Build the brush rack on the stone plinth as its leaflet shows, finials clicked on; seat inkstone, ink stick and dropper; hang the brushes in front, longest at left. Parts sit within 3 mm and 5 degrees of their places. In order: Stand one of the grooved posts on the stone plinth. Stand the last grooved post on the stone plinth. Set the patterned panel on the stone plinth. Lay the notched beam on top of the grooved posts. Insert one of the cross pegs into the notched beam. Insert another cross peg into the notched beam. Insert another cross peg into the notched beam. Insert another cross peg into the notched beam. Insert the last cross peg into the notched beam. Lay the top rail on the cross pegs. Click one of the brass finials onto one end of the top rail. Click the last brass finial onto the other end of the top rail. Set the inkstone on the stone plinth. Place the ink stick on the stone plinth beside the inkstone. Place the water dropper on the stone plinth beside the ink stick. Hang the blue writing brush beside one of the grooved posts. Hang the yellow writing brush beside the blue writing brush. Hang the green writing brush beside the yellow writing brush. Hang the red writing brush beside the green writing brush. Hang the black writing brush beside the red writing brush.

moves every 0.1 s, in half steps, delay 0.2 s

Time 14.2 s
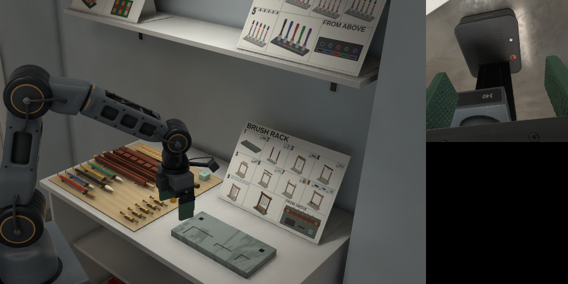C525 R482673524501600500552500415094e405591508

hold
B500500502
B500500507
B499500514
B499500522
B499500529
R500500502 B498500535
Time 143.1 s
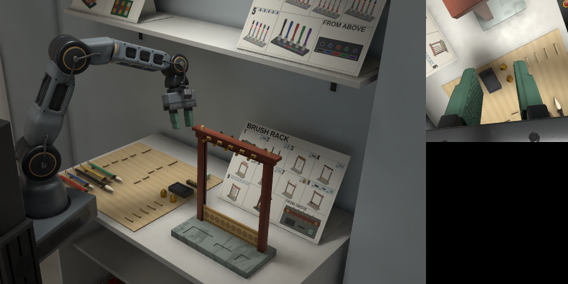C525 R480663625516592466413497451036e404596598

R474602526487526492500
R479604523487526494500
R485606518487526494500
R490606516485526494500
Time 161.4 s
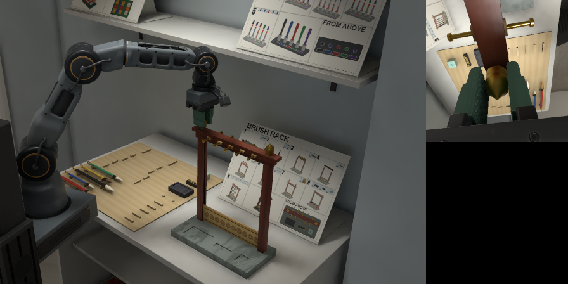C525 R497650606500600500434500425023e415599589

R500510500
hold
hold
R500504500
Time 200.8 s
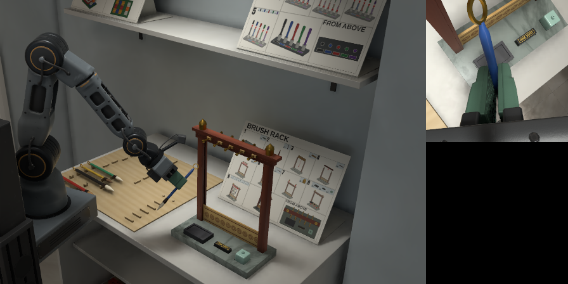C525 R484690583571571503530473408007e394591582

R567472446511520468500
R567472450511520466500
R566472454511518466500
R567474460511516464500
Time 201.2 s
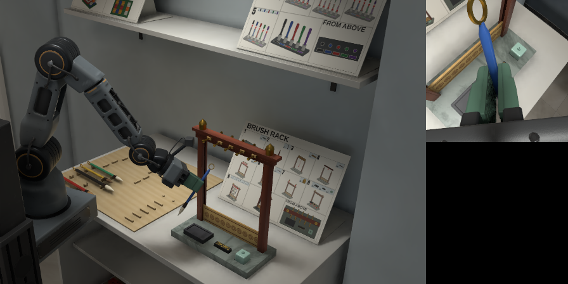C525 R500684570586551494506477403007e404594578

R565476464511514464500
R565478474511512464500
R564480482511512464500
R562482493511510464500
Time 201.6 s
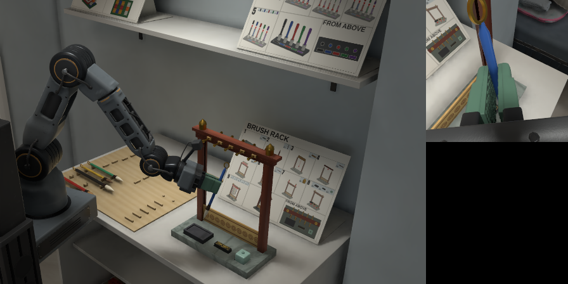C525 R513678561595528487490486402007e415599576

R555484502511506466500
R542490510508504474500
R530494514506502483500
R518498512
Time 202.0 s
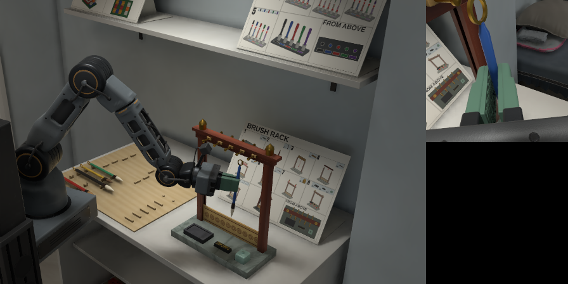C525 R526674560598505482482497402007e426606576

hold
hold
hold
R502500500500504500500
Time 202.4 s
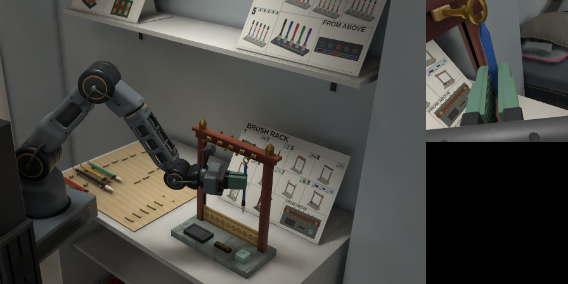C525 R529674561598500481481500402007e428608577

R502500502500508500500
R505500505500508500500
R505500507
R507500509
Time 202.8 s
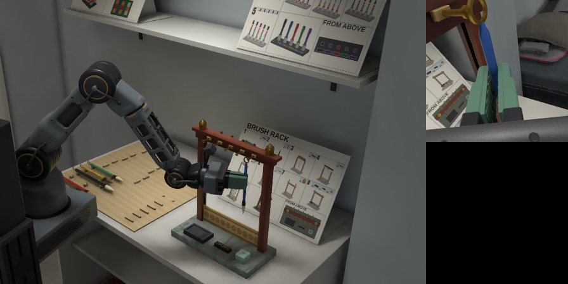C525 R529674562598500478478500402007e428608577

R507500509
R507500509
R507500509
R507502509
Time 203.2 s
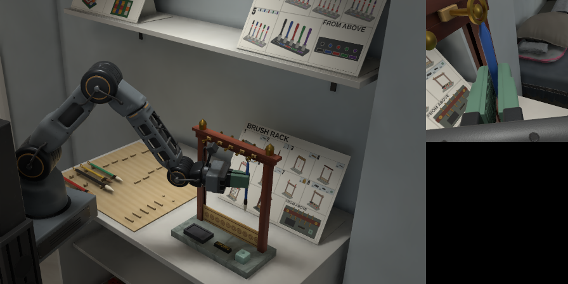C525 R531674564597500477477500403007e429609579

R507506507
R505506507
R503504506
hold
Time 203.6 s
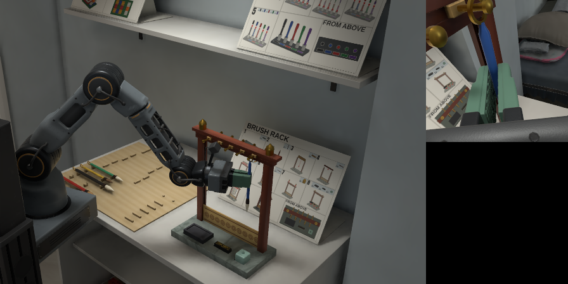C525 R533675565597500477477500403007e430610579

hold
hold
R500498500500500500511
hold
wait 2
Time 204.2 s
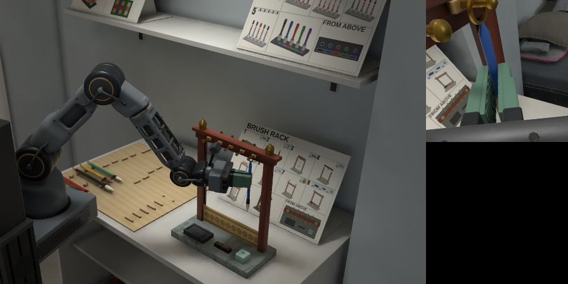C525 R533675566597500477477500403007e431610580

hold
hold
hold
hold
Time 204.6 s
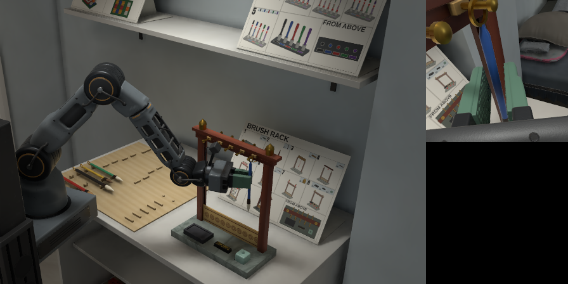C525 R533675566597500477477500403018e430610580

R484500504498500500500
R465500509497498505500
R448496518492492511500
R439496525487486520500
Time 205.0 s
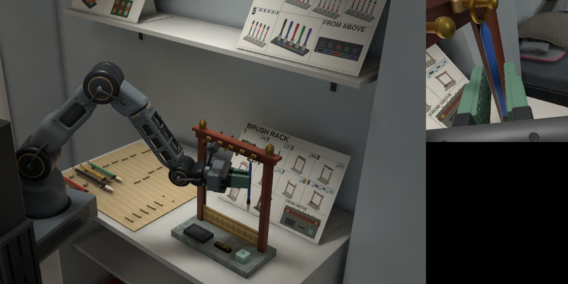C525 R531675566597500477477499403018e430610580

R434498532481484525500
R433500538480482527500
R434504544482480527500
R434510548482478527500
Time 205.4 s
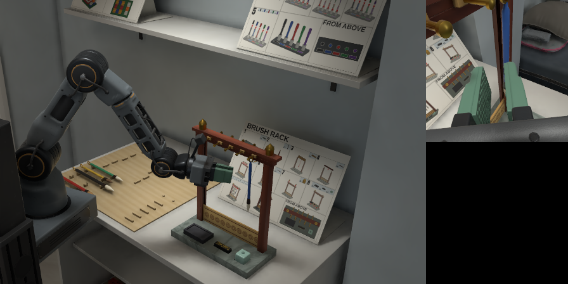C525 R517674572598513486488486402018e420602581

R433514552482478527500
R437516554481478525500
R440518557483476525500
R440520559483476525500
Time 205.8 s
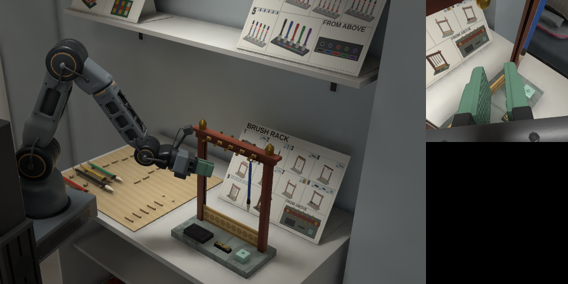C525 R503677583595531498507472404018e406595582

R442522559483474525500
R442524561483474525500
R446526561483474523500
R447526563485472522500
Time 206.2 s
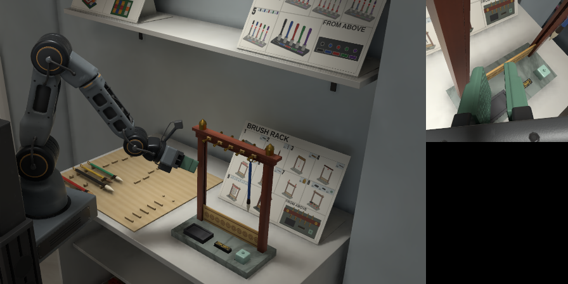C525 R491681595587548510530464412018e396592584

R449526562485472522500
R449524562485472522500
R451524564485472520500
R451526564485472520500
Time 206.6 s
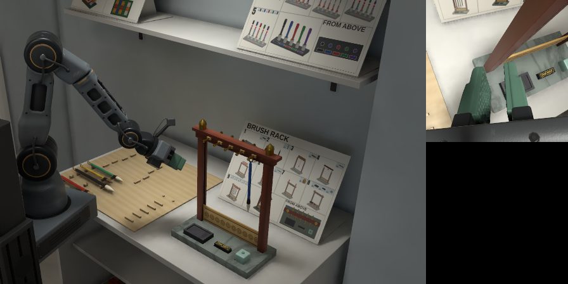C525 R479687608575563519552461424018e390590585

R451526564485470520500
R449524564485470520500
R451522564487470520500
R449522566487470520500
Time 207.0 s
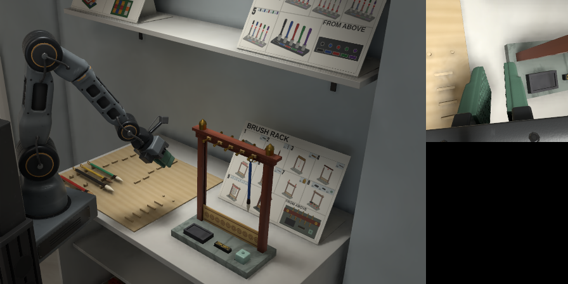C525 R469692622560576526572462442018e389590586

R449524564487470520500
R447522564485470518500
R445522565485470518500
R445522563487470518500
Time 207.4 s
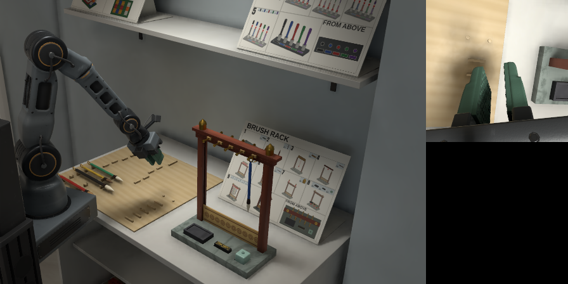C525 R458697635542586528588469463018e390591590

R444522561487468518500
R444522559487468518500
R444522559486470516500
R444524557486470516500
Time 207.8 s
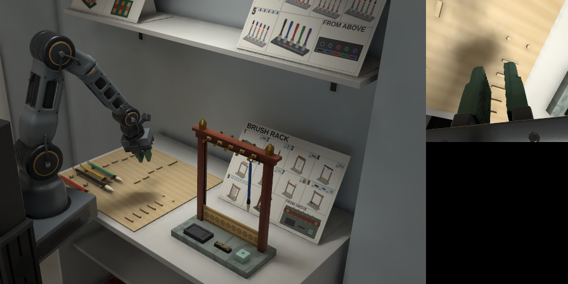C525 R447702648524593526597478487018e393592596

R441524553486470516500
R439524553486468516500
R439524552486468516500
R439524550486468516500
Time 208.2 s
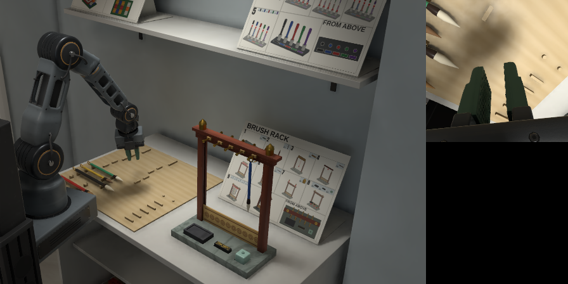C525 R432707661506598518599491515018e396596607

R437526550484468516500
R436528548484470515500
R436530546486470514500
R437530542486468514500
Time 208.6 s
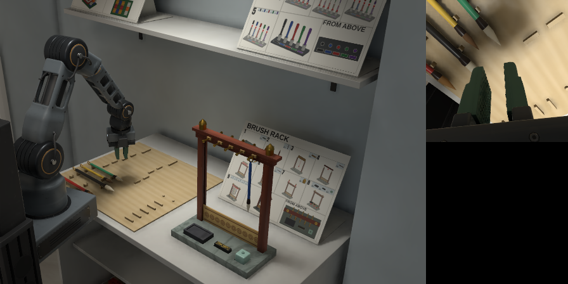C525 R421712671493599507594504535018e396600615

R437530542484468515500
R437532542484468515500
R437532540486468512500
R439536535486468512500
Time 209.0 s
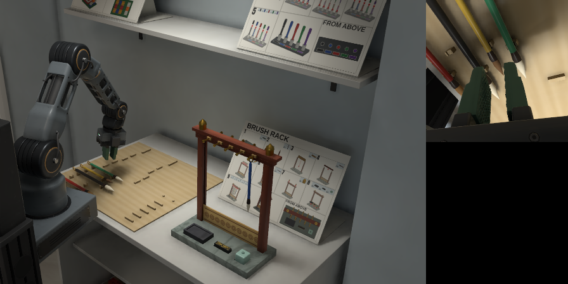C525 R407719680483598493582518554018e395607628

R444542529486472512500
R453546521487476510500
R467542509493484505500
R482534499
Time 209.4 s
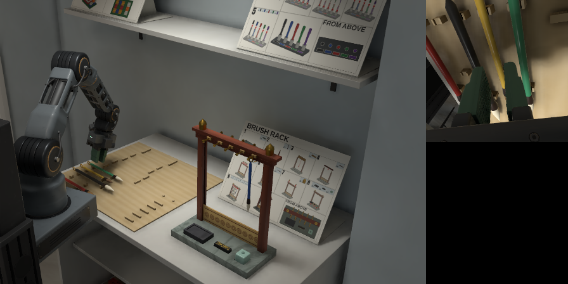C525 R394728688478594476565533569018e391620643

R495520495
R500506498
hold
hold
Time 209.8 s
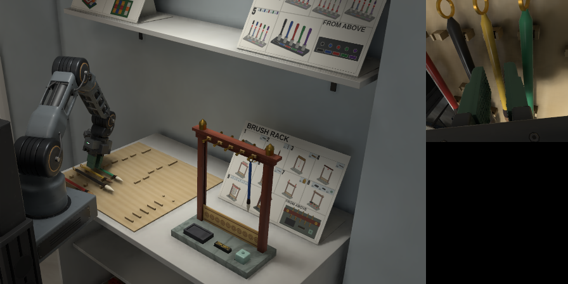C525 R391733687478594475562534570018e390623645

R497510496
R495522495498500502500
R495526493
R495522495
R495514495
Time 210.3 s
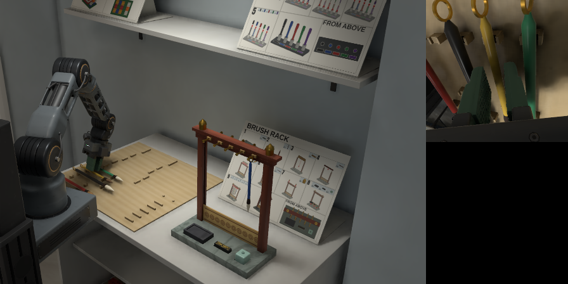C525 R390737686477594474562535570018e390625646

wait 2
R502498500500500500482
hold
R500500500
hold
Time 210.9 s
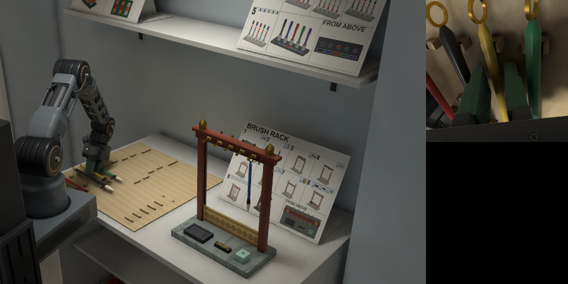C525 R390738686477594474562535570018e390626647

hold
hold
hold
hold
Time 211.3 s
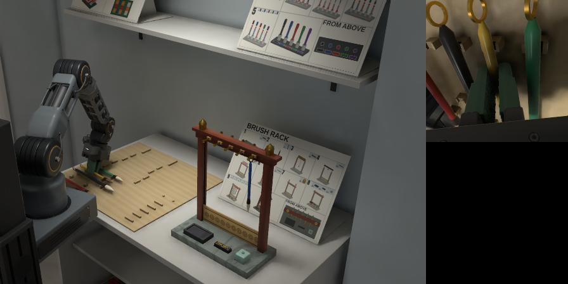C525 R390738686477594474562535570008e390626647

R500482500
R504462499502502500500
R523450493506512497500
R546448483507526493500
R561448475509534493500
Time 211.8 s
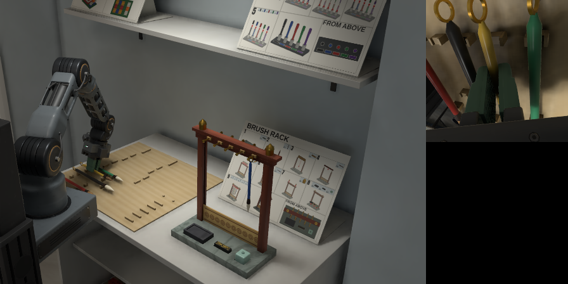C525 R390735686477594475563534570008e390624645

R564450470511536492500
R566454466511536490500
R567456464511536490500
R567456460513536490500
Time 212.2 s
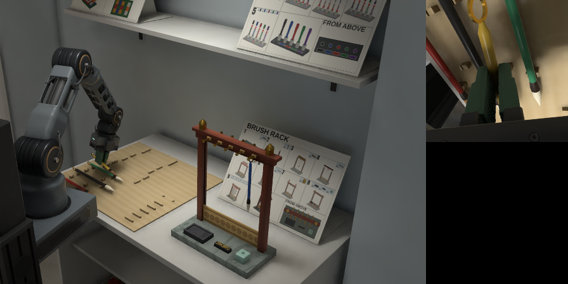C525 R403722680477597488580525554008e396610632

R564456456513536490500
R564460452511536490500
R563462450511536490500
R561466448513536490500
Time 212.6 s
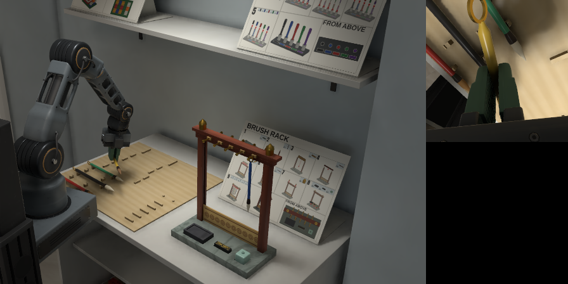C525 R416714672482598501592516535008e398603621

R561466445512536488500
R558470443510536488500
R556472441510534488500
R556474439510534486500
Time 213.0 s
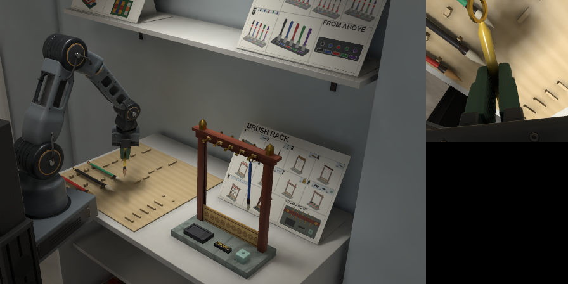C525 R429707661492599514599507510008e397596608

R555476435510536486500
R553478436510536486500
R551480434508536485500
R551482432508534483500
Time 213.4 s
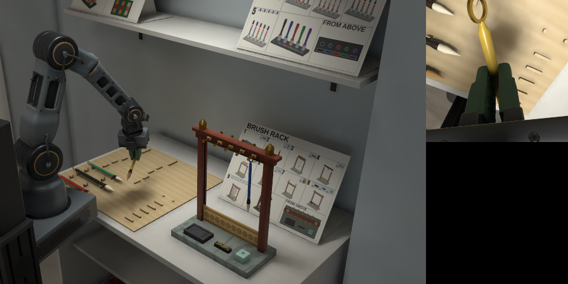C525 R441701647505597523599498484008e394592597

R549484434508534483500
R549484432508534483500
R549484432508534483500
R546486430508534483500
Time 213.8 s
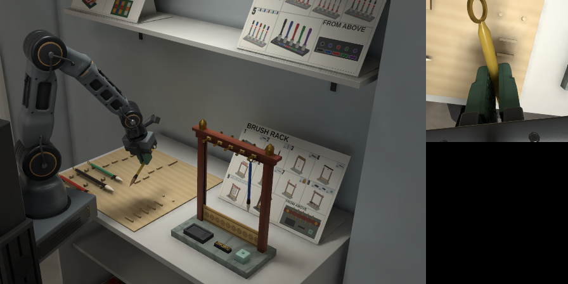C525 R451697633523594526591489459008e389590589

R546486430505534481500
R546488430505534479500
R548486430505534479500
R548488428505534479500
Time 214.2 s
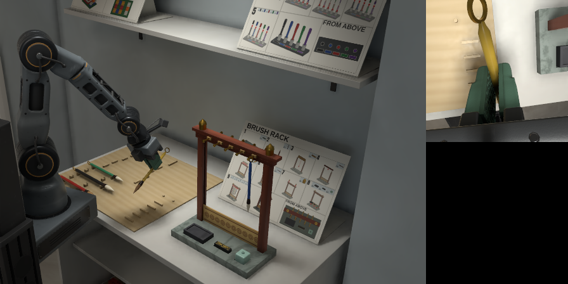C525 R461694618541588523575481437008e385590585

R548488428505532477500
R548486428504532475500
R548486430505532477500
R548486430506530475500
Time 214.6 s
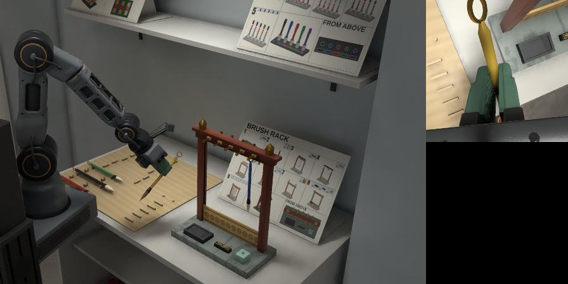C525 R471690603559580514554474420008e385590583

R551484432506528473500
R551482438506528473500
R554480439506528473500
R556480443508526471500
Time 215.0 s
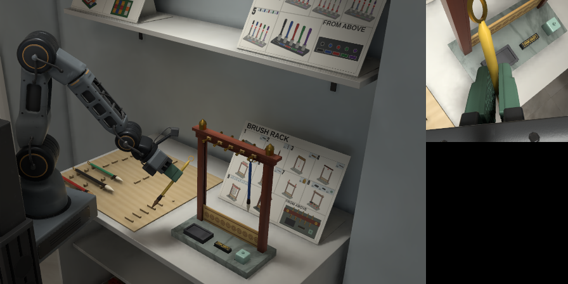C525 R481687589574567503530470409008e388590583

R557478447509522468500
R558478455509520466500
R561480461509518466500
R562480469511516466500
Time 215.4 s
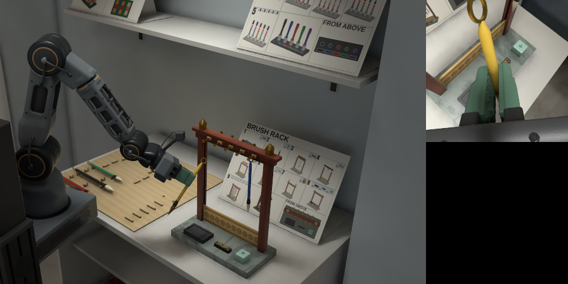C525 R492682576586550491506472404008e396592581

R563480473513512464500
R562482481515510463500
R559484487515506463500
R556486496515504465500
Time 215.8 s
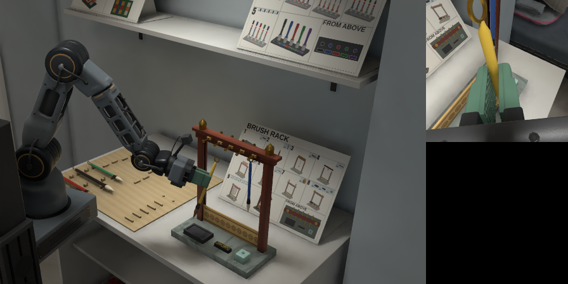C525 R505678568595528483489481402008e408596580

R551488501514502470500
R540492508509500478500
R530494510506500485500
R515496508
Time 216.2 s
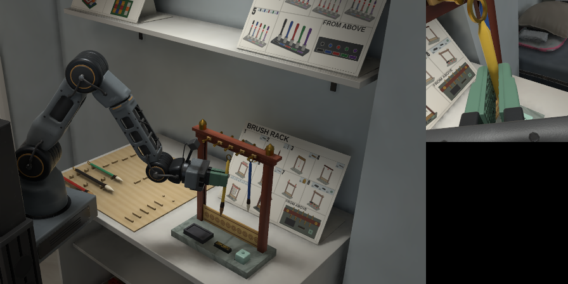C525 R518675567598504482482497402008e423604579

hold
hold
hold
hold
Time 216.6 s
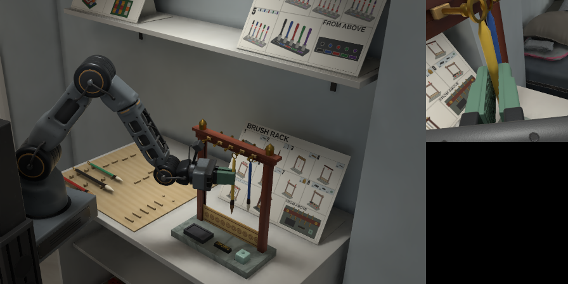C525 R521674568598500482482499402008e424605580

R502500502500504500500
R503502506502508500500
R505502509500508500500
R507500509
R507500509500500500500
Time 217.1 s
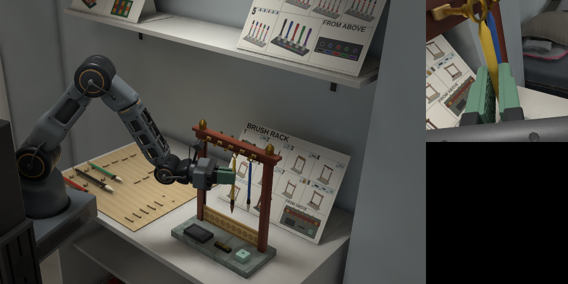C525 R522674569598500478478500402008e425605581

R507500507
R509500507
R507502509
R507504509
